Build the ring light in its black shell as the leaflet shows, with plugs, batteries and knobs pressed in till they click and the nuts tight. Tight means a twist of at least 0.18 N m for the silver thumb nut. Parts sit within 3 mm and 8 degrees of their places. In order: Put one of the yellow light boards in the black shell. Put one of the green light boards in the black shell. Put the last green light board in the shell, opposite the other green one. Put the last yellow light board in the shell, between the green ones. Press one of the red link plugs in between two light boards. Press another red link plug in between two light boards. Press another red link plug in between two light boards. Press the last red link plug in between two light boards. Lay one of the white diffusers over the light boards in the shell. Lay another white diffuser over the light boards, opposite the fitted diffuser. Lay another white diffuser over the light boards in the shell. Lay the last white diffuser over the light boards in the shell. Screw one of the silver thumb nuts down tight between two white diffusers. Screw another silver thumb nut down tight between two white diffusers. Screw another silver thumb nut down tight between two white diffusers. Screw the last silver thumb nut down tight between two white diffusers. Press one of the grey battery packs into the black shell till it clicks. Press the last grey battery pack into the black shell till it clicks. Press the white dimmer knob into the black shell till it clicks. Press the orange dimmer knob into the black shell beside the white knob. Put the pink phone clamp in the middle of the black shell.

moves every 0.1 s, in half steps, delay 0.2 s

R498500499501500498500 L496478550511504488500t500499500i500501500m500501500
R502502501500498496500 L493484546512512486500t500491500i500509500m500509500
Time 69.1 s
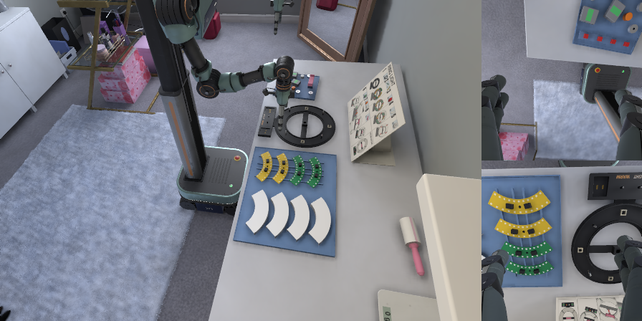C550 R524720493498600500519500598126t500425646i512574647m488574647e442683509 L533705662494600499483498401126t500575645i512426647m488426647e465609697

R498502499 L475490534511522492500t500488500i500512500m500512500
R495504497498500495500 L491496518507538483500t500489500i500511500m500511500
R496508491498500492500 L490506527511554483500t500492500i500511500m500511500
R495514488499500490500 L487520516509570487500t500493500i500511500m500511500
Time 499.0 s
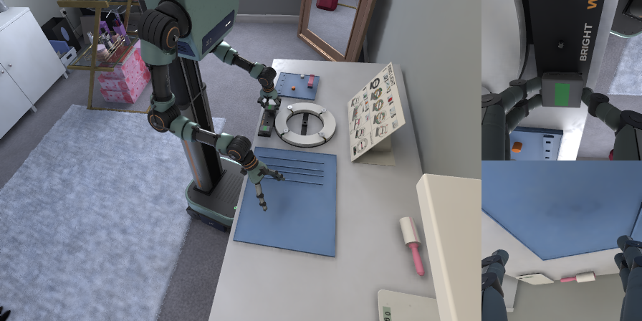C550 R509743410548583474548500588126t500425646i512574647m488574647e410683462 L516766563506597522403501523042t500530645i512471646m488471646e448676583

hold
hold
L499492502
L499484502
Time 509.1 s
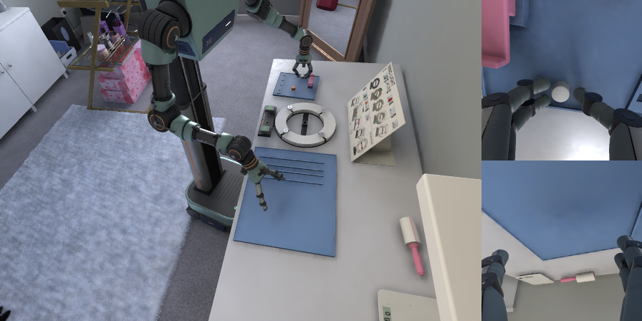C550 R509743410548583474548500588126t500425646i512574647m488574647e410683462 L569770633500600500402500518023t500521646i512480647m488481647e507663624

Lt500495500i500505500m500505500
Lt500497500i500505500m500505500
Lt500497499i500502499m500502499
Lt500493497i500505498m500505498
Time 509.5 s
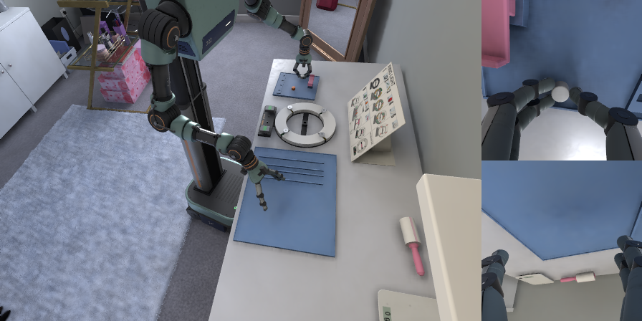C550 R509743410548583474548500588126t500425646i512574647m488574647e410683462 L569770633500600500402500518015t500517646i512484647m488485647e507663624

Lt500488495i500508497m500508497
Lt500488495i500508497m500509497
Lt500488495i500509496m500510496
hold
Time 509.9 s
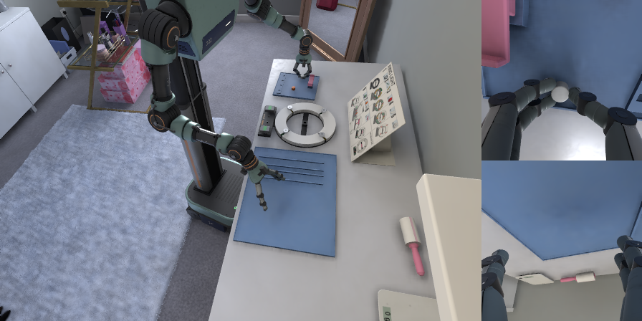C550 R509743410548583474548500588126t500425646i512574647m488574647e410683462 L569770633500600500402500518013t500515645i512485647m488486647e507663624

Li500509497
hold
L498490499
L498478499
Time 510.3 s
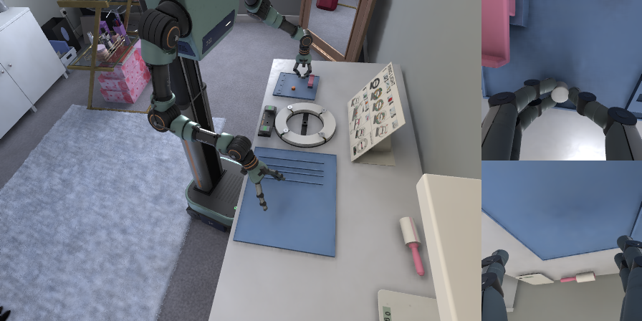C550 R509743410548583474548500588126t500425646i512574647m488574647e410683462 L569770633500600500402500518012t500515645i512486646m488487646e507663624

L497460501
L496440500
L487424491500504500500
L471422473500510500500
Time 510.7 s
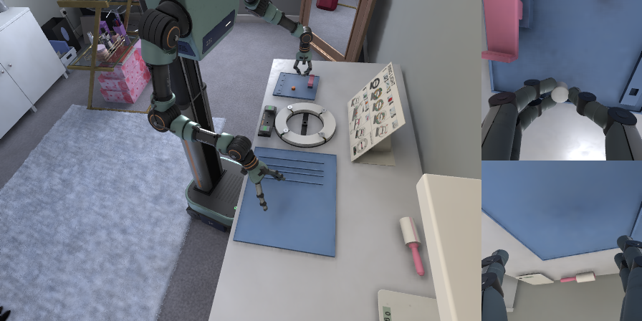C550 R509743410548583474548500588126t500425646i512574647m488574647e410683462 L569762633500600500402500518012t500515645i512486646m488487646e505657631

L446448444497518501500
L426478422497524501500
L416494412499524502500
L415498409500520500500
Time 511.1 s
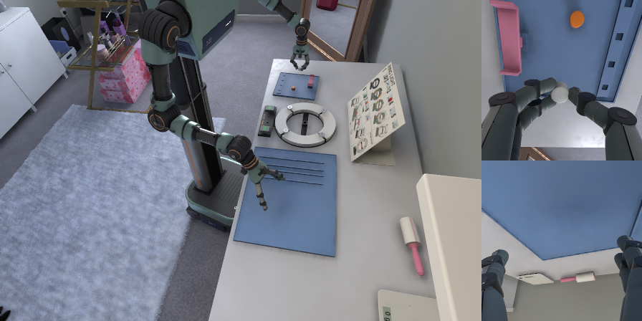C550 R509743410548583474548500588126t500425646i512574647m488574647e410683462 L559752623500600500405500530011t500515645i512486646m488487646e501643643

L414498411500512500500
L414498411
L418498415499494502500
L419498413497488501500
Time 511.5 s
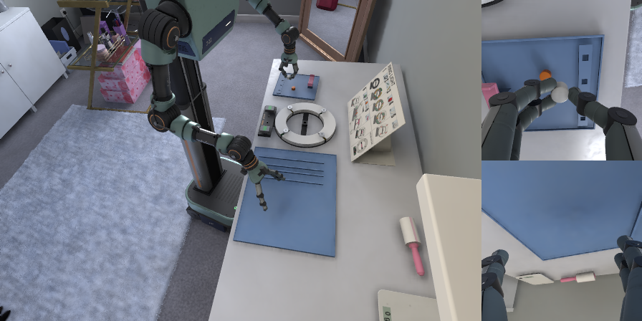C550 R509743410548583474548500588126t500425646i512574647m488574647e410683462 L541751604500600501408500539011t500515645i512486646m488487646e490646642

L428498423500482500500
L440498438500480500500
L457498457499484502500
L472500471499488502500
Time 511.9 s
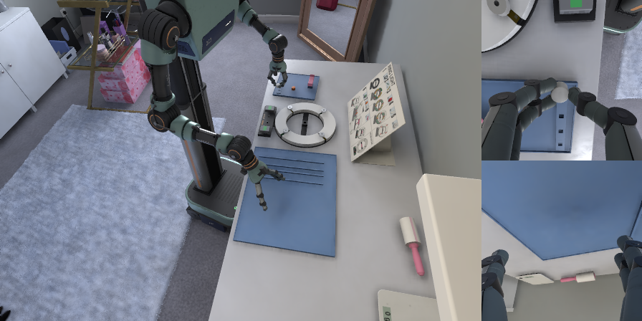C550 R509743410548583474548500588126t500425646i512574647m488574647e410683462 L526751587500600500404500528011t500515645i512486646m488487646e472657634

L485500485
hold
hold
hold
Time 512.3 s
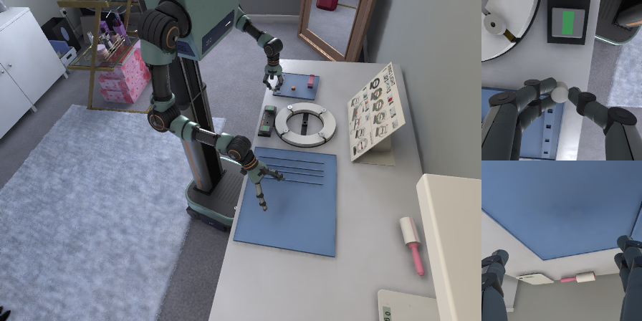C550 R509743410548583474548500588126t500425646i512574647m488574647e410683462 L522751583500600500403500523011t500515645i512486646m488487646e467660630

hold
hold
L502500501
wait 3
B501496500
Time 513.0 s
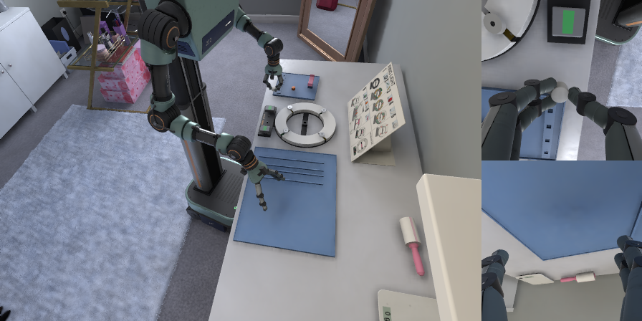C550 R509743410548583474548500588126t500425646i512574647m488574647e410683462 L523752584500600500403500523011t500515645i512486646m488487646e468660630

B504485500
B507469500
B510456500
B512450499
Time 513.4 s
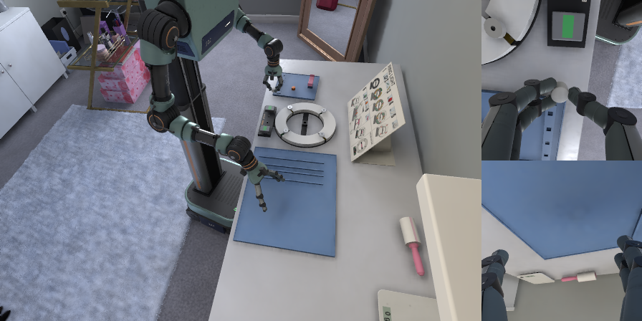C550 R507742406548583473548501588126t500425646i512574647m488574647e409683455 L521752579499600499403500523011t500515645i512486646m488487646e466660624

B513448499
B511456500
L503502506500500500500 B507469500
B503484500
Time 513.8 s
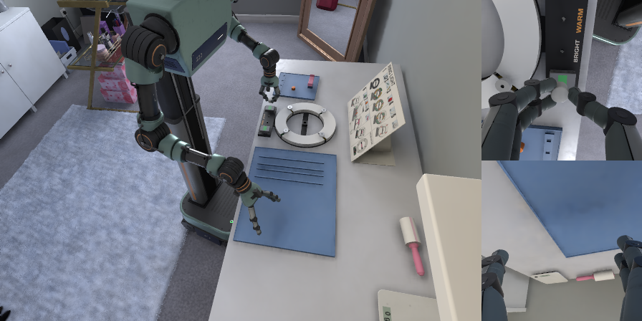C550 R501744381549583474548499588126t500425646i512574647m488574647e403683434 L515751555500600500403500523011t500515645i512486646m488487646e460660603

hold
hold
hold
hold
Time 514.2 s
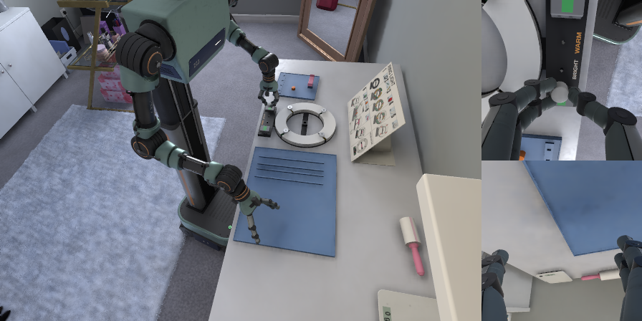C550 R500743379549583474548500588126t500425646i512574647m488574647e402683431 L514752552500600500403500523011t500515645i512486646m488487646e459660599

hold
hold
hold
hold
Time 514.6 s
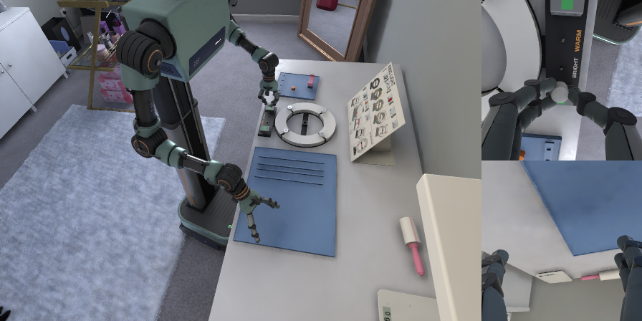C550 R500743379548583474548500588126t500425646i512574647m488574647e402683431 L515752552500600500403500523011t500515645i512486646m488487646e459660599

hold
L497508496502500501500
L496520491504500505500
L494532486506500506500
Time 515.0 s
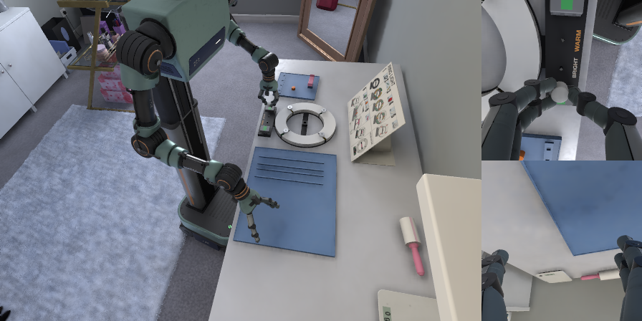C550 R500743379548583473548500588126t500425646i512574647m488574647e402683431 L514752552499600500403499523011t500515645i512486646m488487646e459661598

L493540487506500506500
L493544492
L496538495
L498528499
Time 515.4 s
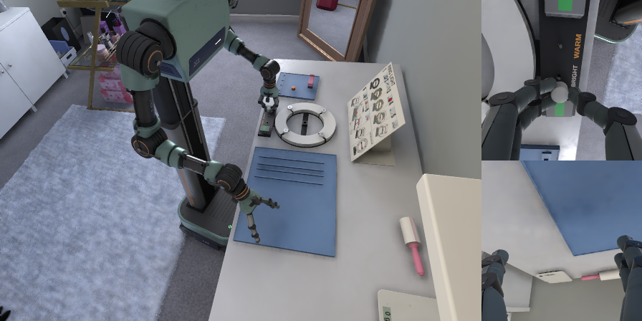C550 R500743379548583474548500588126t500425646i512574647m488574647e402683431 L513761550495600504403495523011t500515645i512486646m488487646e456669588

L498518499
L498508499
hold
hold
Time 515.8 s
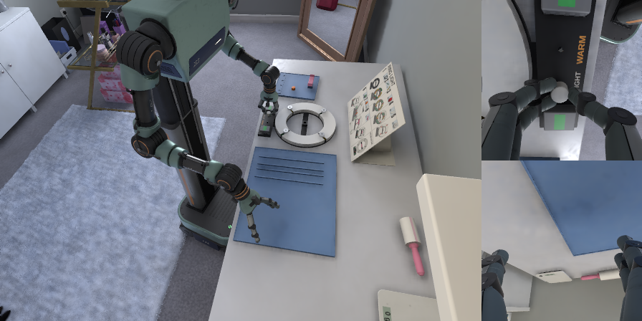C550 R500743379548583474548500588126t500425646i512574647m488574647e402683431 L513765550495600504403495523011t500515645i512486646m488487646e456670585

hold
L497500501
L497502501499500502500
L498504499
L500508500
L498510499
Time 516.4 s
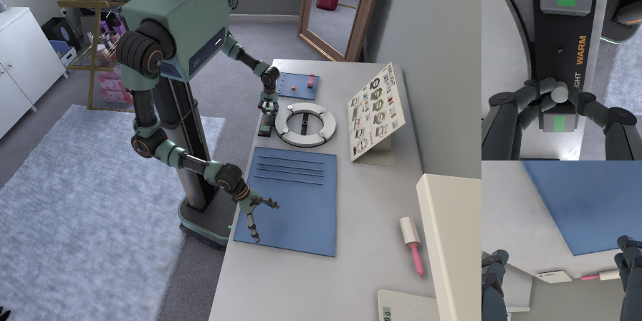C550 R500743379548583474548500588126t500425646i512574647m488574647e402683431 L513766550495600503403494523011t500515645i512486646m488487646e456671584

L498510499
L498508499
L498506499
hold
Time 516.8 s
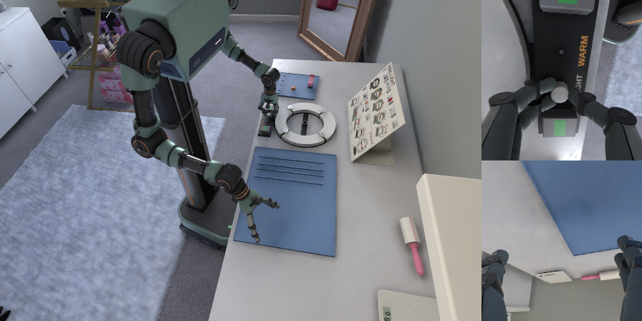C550 R500743379548583474548500588126t500425646i512574647m488574647e402683431 L514768550495600503403494523011t500515645i512486646m488487646e456672583

L497496501
L497492501
hold
hold
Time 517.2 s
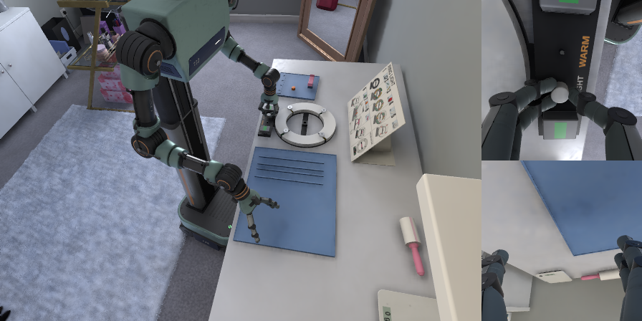C550 R500743379548583474548500588126t500425646i512574647m488574647e402683431 L514768550495600503403494523011t500515645i512486646m488487646e456672583

hold
L498498499
Lt500489496i500510496m500509497
hold
hold
L498498499
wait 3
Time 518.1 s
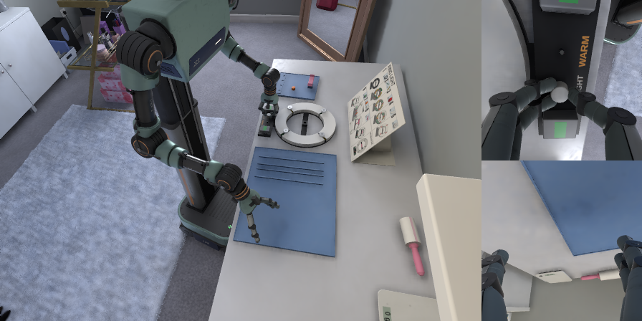C550 R500743379548583474548500588126t500425646i512574647m488574647e402683431 L514768550495600503403494523013t500516645i512485647m488486647e456672583

Lt500492497i500507498m500506498
L498496499t500497499i500502499m500502499
Lt500501500i500499500m500499500
L497496501t500502500i500498500m500498500
Lt500503500i500497500m500497500
Lt500504500i500496500m500496500
Lt500506500i500493500m500492500
L498498499i500495500m500494500
hold
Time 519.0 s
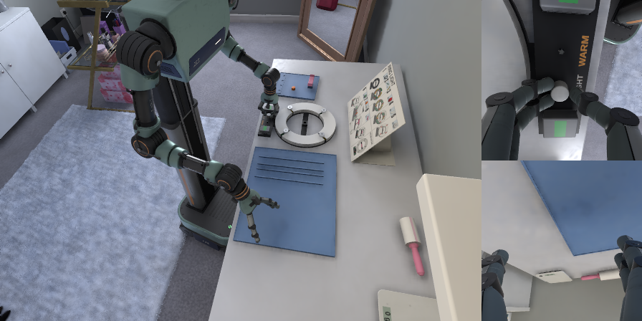C550 R500743379548583474548500588126t500425646i512574647m488574647e402683431 L513768550495600503403494523020t500520646i512481647m488482647e456671583

hold
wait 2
L498496499
L498488499
L497480501
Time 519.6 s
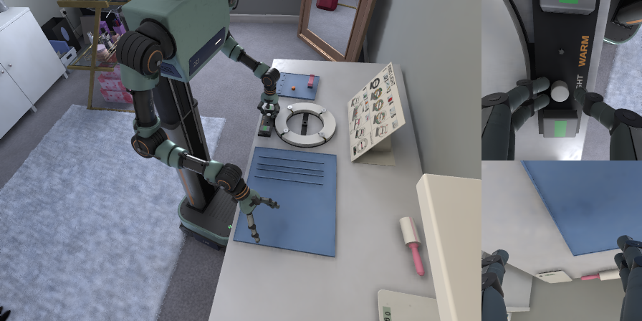C550 R500743379548583474548500588126t500425646i512574647m488574647e402683431 L514768550495600503403494523029t500523646i512477647m488477647e456672583

L502464508
L512452520500502500500
L533464552
L554480581498502499500
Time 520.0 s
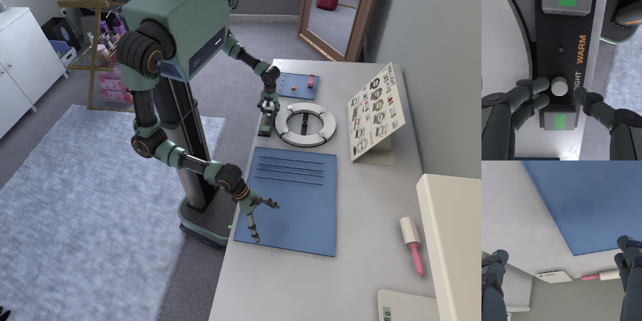C550 R500743379548583474548500588126t500425646i512574647m488574647e402683431 L514764550495600503403494523029t500523646i512477647m488477647e457670587

L566492597497496496500
L569498601497488496500
L571498604499478497500
L573496605500470496500
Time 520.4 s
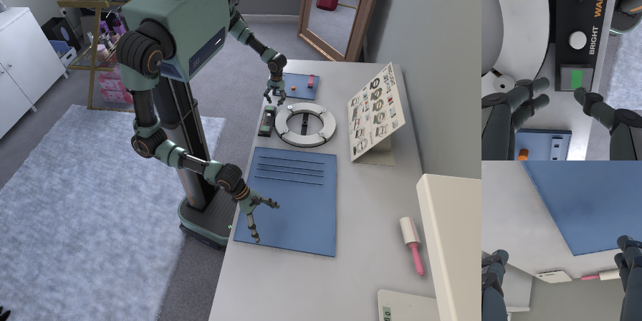C550 R500743379548583474548500588126t500425646i512574647m488574647e402683431 L526759568496600502402496522029t500523646i512477647m488477647e475655605

L570496601500462496500
L567498600500454496500
L561496590500454496500
L546496570499460497500
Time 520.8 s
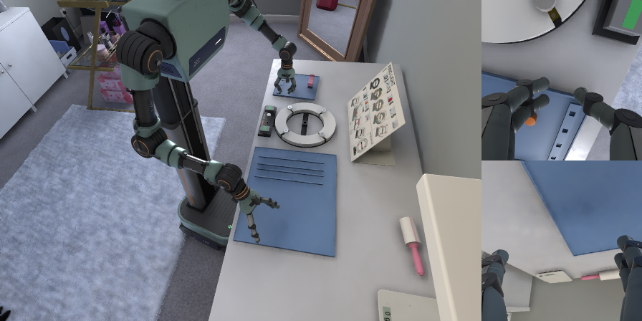C550 R500743379548583474548500588126t500425646i512574647m488574647e402683431 L543759591498600501400498496029t500523646i512477647m488477647e488647610

L532498554499468497500
L519498533501480498500
L508498515501490498500
L500498504
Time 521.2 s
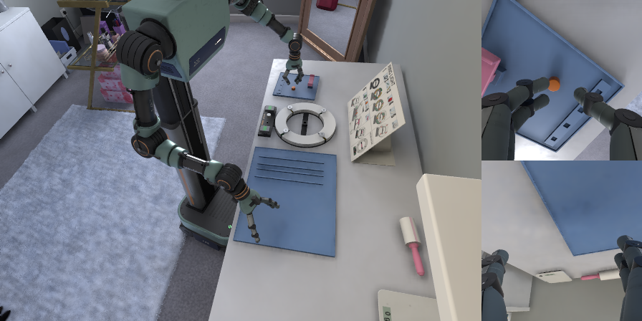C550 R500743379548583474548500588126t500425646i512574647m488574647e402683431 L552759604499600499404499471029t500523646i512477647m488477647e492648609

hold
hold
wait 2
L496496498
hold
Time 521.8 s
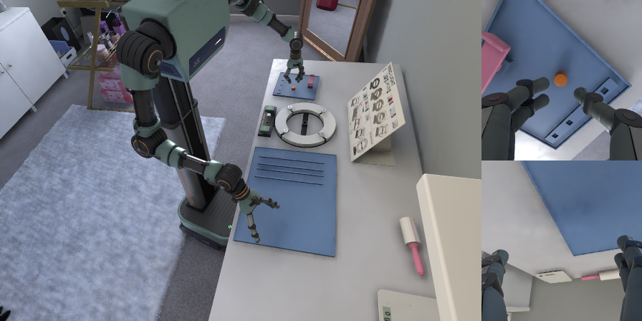C550 R500743379548583474548500588126t500425646i512574647m488574647e402683431 L553759606500600500406500467029t500523646i512477647m488477647e493648608

hold
hold
L497506501t500502500i500499500m500499500
L497518501
L497528501
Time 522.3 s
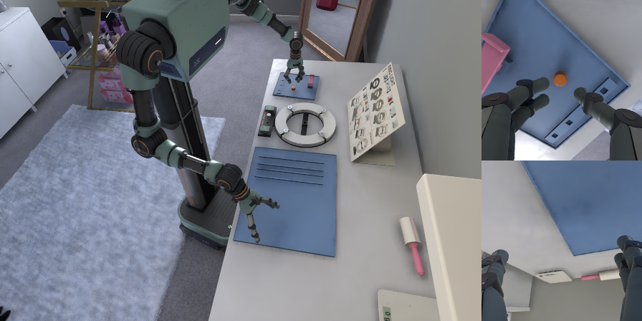C550 R500743379548583474548500588126t500425646i512574647m488574647e402683431 L553759606500600500406500467029t500523646i512477647m488477647e493648608

L497536501503500499500
L497536501
L498530499
L498520499
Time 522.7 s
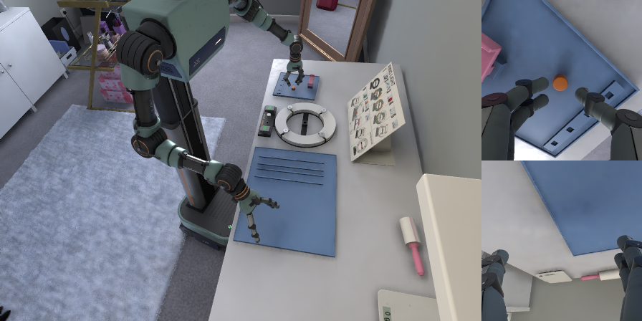C550 R500743379548583474548500588126t500425646i512574647m488574647e402683431 L553766607500600500406500467032t500525646i512476647m488476647e493656602

L496510498
L496504498
hold
hold
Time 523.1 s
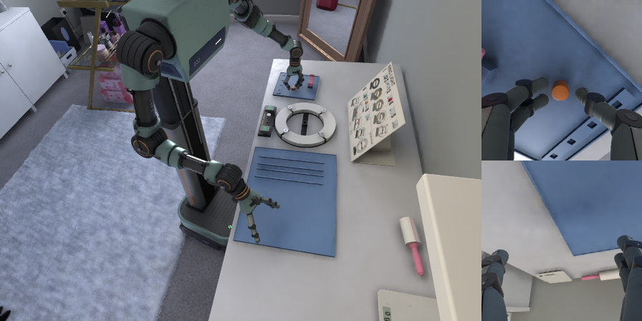C550 R500743379548583474548500588126t500425646i512574647m488574647e402683431 L553770607500600501406500467032t500525646i512476647m488476647e493659599

hold
Lt500495500i500506500m500506500
hold
Lt500495500m500506500
Lt500495500i500506500m500506500
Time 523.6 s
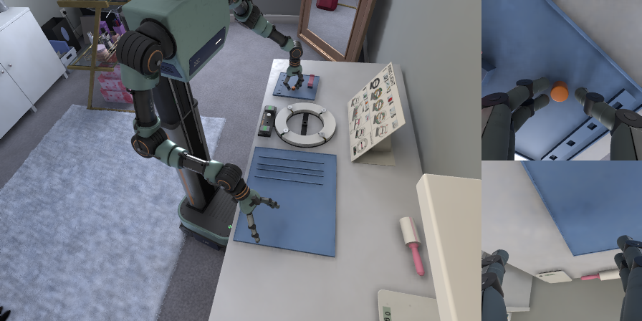C550 R500743379548583474548500588126t500425646i512574647m488574647e402683431 L553770607500600501406500467025t500522646i512480647m488480647e493659599

Lt500495500i500506500m500506500
Lt500495500i500506500m500506500
Lt500499500i500506500m500506500
Lt500497498i500503498m500503498
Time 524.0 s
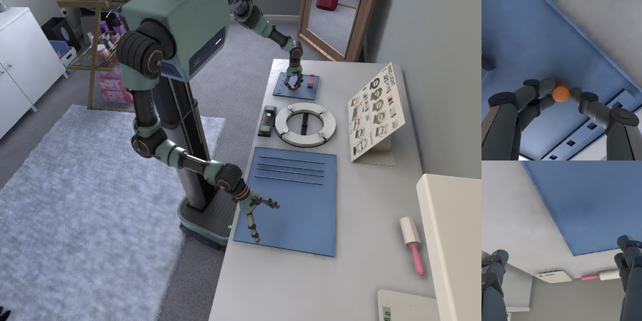C550 R500743379548583474548500588126t500425646i512574647m488574647e402683431 L553770607500600501406500467015t500518646i512486647m488486648e493659599

Lt500492497i500506497m500506497
Lt500486494i500508496m500508496
hold
Lm500509497
Lt500488496i500509497
